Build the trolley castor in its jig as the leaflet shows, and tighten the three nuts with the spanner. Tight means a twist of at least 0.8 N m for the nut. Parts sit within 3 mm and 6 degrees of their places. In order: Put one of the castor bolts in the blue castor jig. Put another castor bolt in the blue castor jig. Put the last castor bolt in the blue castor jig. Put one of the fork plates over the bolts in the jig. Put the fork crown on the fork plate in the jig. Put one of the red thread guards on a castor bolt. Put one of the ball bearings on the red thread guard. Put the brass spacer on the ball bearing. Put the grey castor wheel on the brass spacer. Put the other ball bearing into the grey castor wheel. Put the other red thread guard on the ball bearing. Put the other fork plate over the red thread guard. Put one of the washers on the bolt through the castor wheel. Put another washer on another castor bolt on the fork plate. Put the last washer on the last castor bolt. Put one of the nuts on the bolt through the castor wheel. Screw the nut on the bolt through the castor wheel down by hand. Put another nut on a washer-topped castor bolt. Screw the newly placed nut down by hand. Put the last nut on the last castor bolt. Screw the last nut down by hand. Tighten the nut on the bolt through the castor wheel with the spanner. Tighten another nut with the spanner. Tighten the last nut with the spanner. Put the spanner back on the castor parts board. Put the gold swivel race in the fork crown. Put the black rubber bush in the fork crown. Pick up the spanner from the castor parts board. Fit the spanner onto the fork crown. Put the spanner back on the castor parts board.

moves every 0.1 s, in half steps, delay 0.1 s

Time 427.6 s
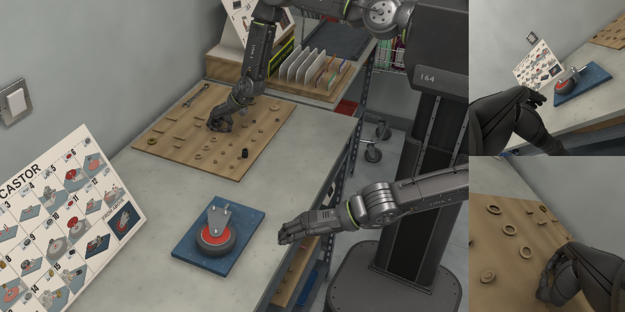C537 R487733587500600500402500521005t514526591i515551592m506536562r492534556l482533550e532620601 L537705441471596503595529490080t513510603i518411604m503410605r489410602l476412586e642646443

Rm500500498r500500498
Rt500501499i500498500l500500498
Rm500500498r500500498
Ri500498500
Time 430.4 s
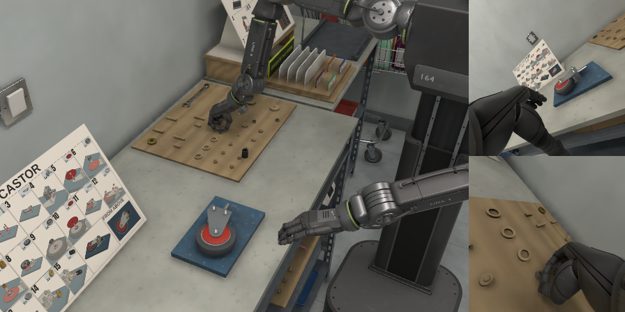C537 R487731586500600500402500521000t515533591i516544592m505537562r492534556l482533550e533619602 L537705441471596503595529490080t513510603i518411604m503410605r489410602l476412586e642646443

Rt500488500i499512500
Ri499508500
Rt500496500i499504500
hold
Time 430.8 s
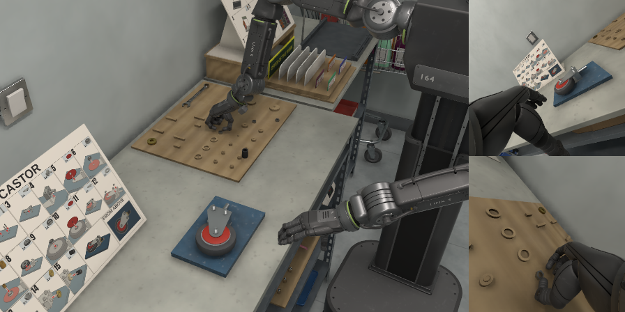C537 R487731586500600500402500521011t515523591i515556592m505537562r492534556l482533550e533619602 L537705441471596503595529490080t513510603i518411604m503410605r489410602l476412586e642646443

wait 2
R503494500
R503492500500498500500
R503494500500488500500
R503500497500476500500
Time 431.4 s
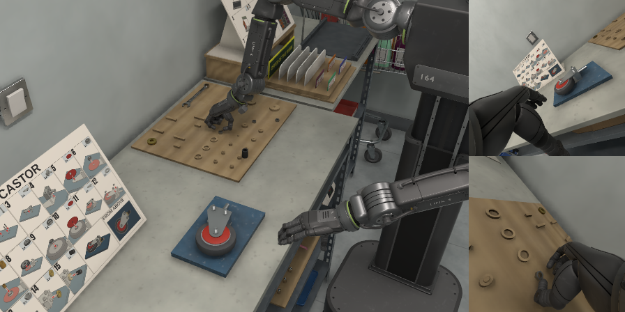C537 R487730586500600500402500521012t515522590i514557592m505537562r492534556l482533550e533618602 L537705441471596503595529490080t513510603i518411604m503410605r489410602l476412586e642646443

R502504496499466501500
R502506493499464501500
R503506495500462500500
R503504495500464500500
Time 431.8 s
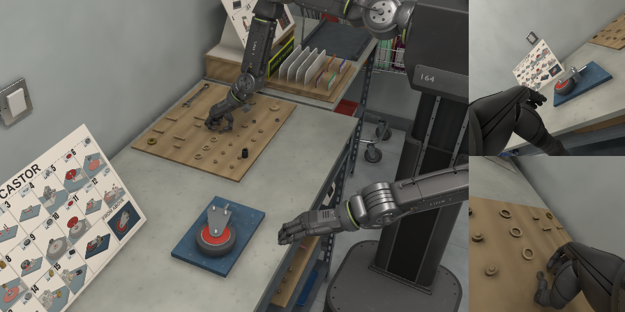C537 R487731586500600500400500504012t515522590i514557592m505537562r492534556l482533550e533618602 L537705441471596503595529490080t513510603i518411604m503410605r489410602l476412586e642646443

R503502497500476500500
hold
hold
hold
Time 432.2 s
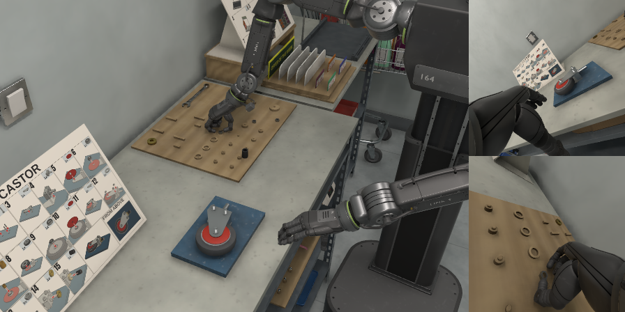C537 R487732585500600500401500488012t515522590i514557592m505537562r492534556l482533550e534619603 L537705441471596503595529490080t513510603i518411604m503410605r489410602l476412586e642646443

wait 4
Rt500505500i500495500
hold
Ri501495500
Ri501495500
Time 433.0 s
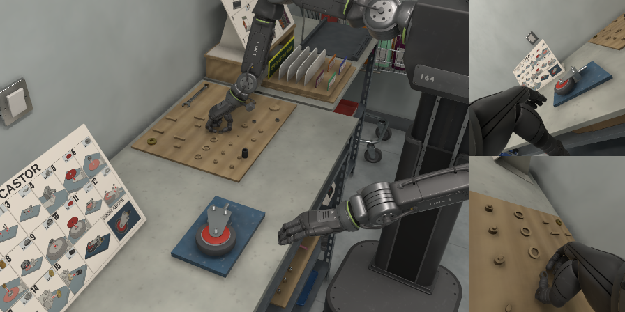C537 R487732585500600500401500488006t515526590i515553592m505537562r492534556l482533550e534619603 L537705441471596503595529490080t513510603i518411604m503410605r489410602l476412586e642646443

Rt500501500i501495500
Rt500501500i500495500
Rt500499499i500499499
Rt500502498i500497497m500500499r500500499l500500499
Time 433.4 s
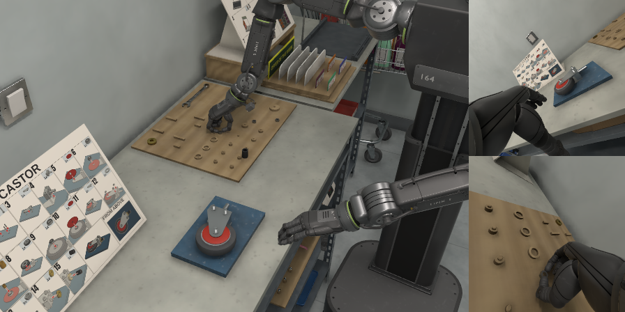C537 R487732585500600500401500488004t514526591i515549592m505537562r492534556l482533550e534619603 L537705441471596503595529490080t513510603i518411604m503410605r489410602l476412586e642646443

Rm500500497r500500497l500500498
Rt501505498i501496498
Rm500500497r500500498l501500498
Rt501506498i501494498m500500497r500500498l501501498
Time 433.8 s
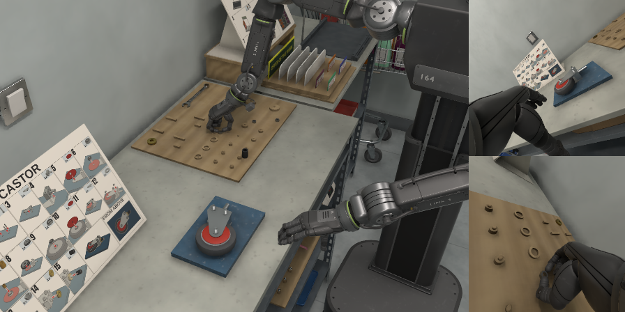C537 R487732585500600500401500488004t515526590i515549591m505537560r492534553l482533548e534619603 L537705441471596503595529490080t513510603i518411604m503410605r489410602l476412586e642646443

Rt501507498r500500498
Rt501507497i501493497m500500497r500500498l500500498
R503498500
R504494502m500500498r500500498l500500498
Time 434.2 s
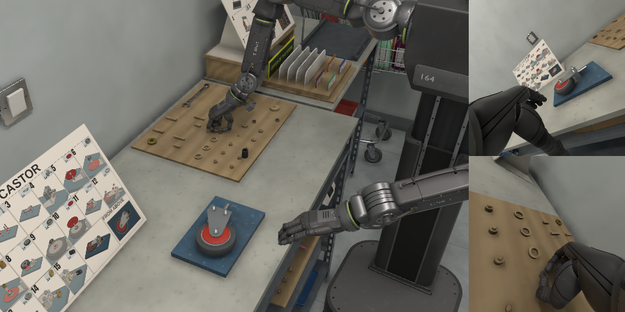C537 R487732585500600500401500488004t515526590i515549592m505537556r492534551l482533546e534619603 L537705441471596503595529490080t513510603i518411604m503410605r489410602l476412586e642646443

R504490502m500500498r500500498
R503486500
R501486499
Rm500501499r500501499l500501499
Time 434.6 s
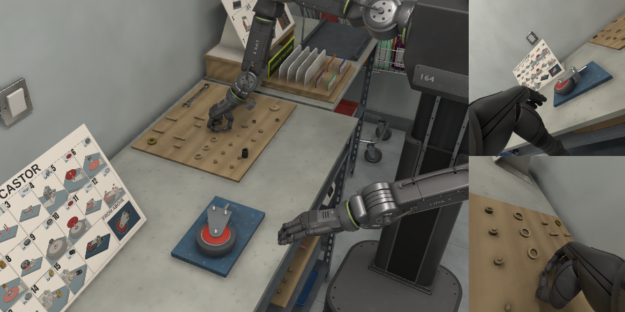C537 R487730585500600500401500487004t515526590i515549592m505537554r492534549l482534544e534618603 L537705441471596503595529490080t513510603i518411604m503410605r489410602l476412586e642646443

R503494500
hold
hold
R503490500r500501499l500501499
R503482500
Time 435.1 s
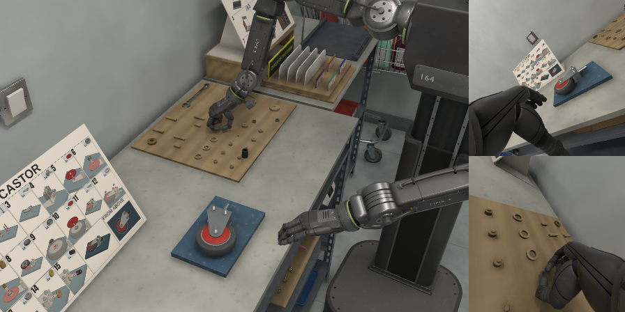C537 R487729585500600500401500488004t515526590i515549592m505538553r492535548l482535543e534617604 L537705441471596503595529490080t513510603i518411604m503410605r489410602l476412586e642646443

R503472500500498500500t500506497i501495497
R503464497500496500500t500504498i501497498
R503462482500494500500i500497499m500500501r500500501l501499501
R502464463500494500500m500499502r500500502l501499502
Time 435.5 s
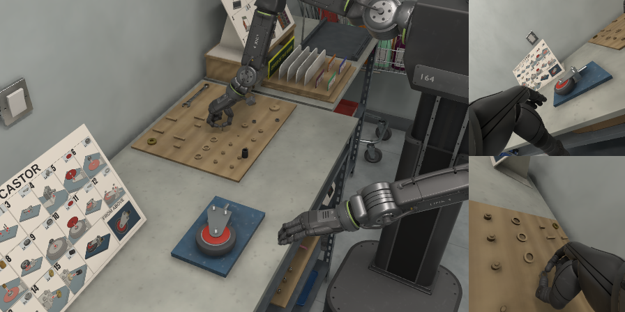C537 R487726584500600500401500487004t515526590i515549592m505538553r492535547l482535542e536614605 L537705441471596503595529490080t513510603i518411604m503410605r489410602l476412586e642646443

R502472442500492500500
R502482426500492500500t500503499m500500502
R501488411500490500500
R501490398499490501500
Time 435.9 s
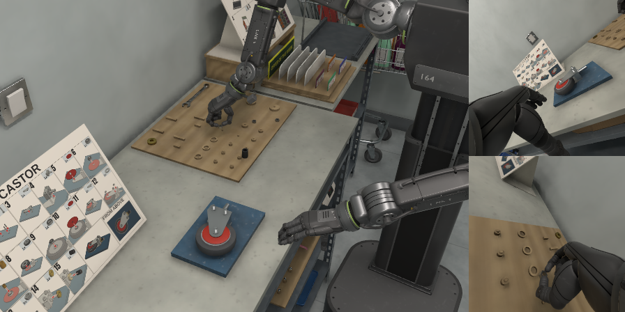C537 R487721576500600501402500482004t515527590i515549592m505537555r492535549l482534544e535611604 L537705441471596503595529490080t513510603i518411604m503410605r489410602l476412586e642646443

R501490387499488501500
R502490381499488501500i501496498l500500501
R501490377499486499500t500504498i501495497m500500499
R501488377500486500500t500504499i501495498r500500499l500500499
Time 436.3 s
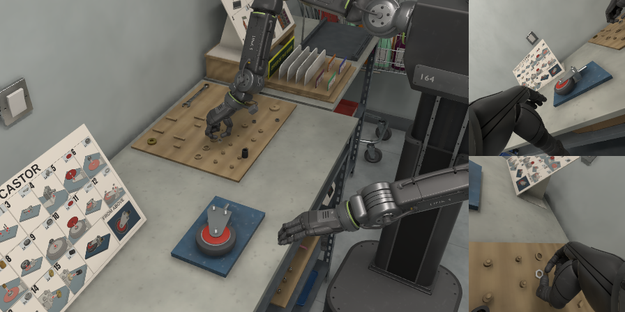C537 R487719556499600500403500476001t515528590i516547591m505537556r492535549l482535545e532614600 L537705441471596503595529490080t513510603i518411604m503410605r489410602l476412586e642646443

R502486378500486500500t500500501i500500501m500499507r500498506l500498505
R503500527500502500500t500503502i500498502
hold
Rt500504500
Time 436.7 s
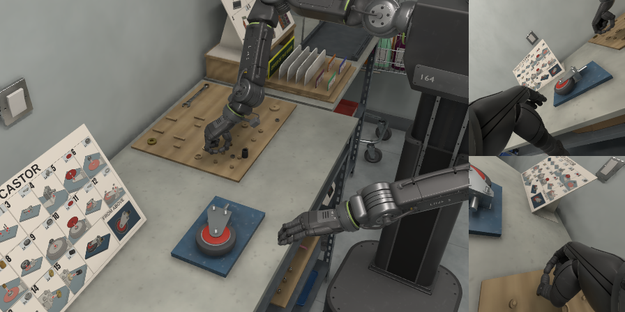C537 R487718540500600501405500470000t515531590i516544591m505536561r492533554l482533549e529620596 L537705441471596503595529490080t513510603i518411604m503410605r489410602l476412586e642646443

Rt500505500
Rt500502499i500497498
Rm500500499
R503498500t500497499i500502499
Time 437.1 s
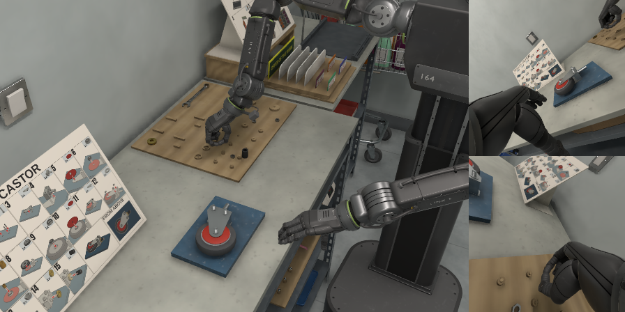C537 R487719549500600500404500472000t515534591i516543592m505536562r492533555l482532550e531617598 L537705441471596503595529489080t513510603i518411604m503410605r489410602l476412586e642646443

Rt500492501i499510500m500501500
Rt500489501i498514500m500500501
hold
hold
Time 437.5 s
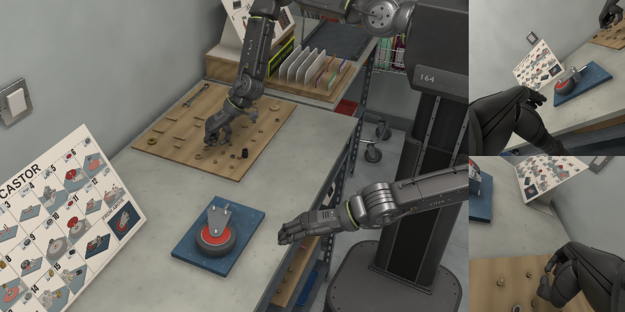C537 R487719549500600501404500473005t514527591i515552592m505537562r492533555l482532550e531616598 L537705441471596503595529490080t513510603i518411604m503410605r489410602l476412586e642646443

Rt500498499
hold
hold
hold
R512502505499482501500
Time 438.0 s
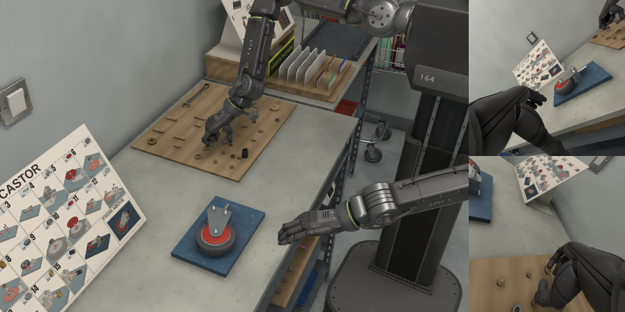C537 R487719549500600501404500473012t514522590i514557592m505536563r492533555l482532550e531616598 L537705441471596503595529490080t513510603i518411604m503410605r489410602l476412586e642646443

R522506507499460501500
R529508509500442500500
R531508508500434500500
R528510507500430500500
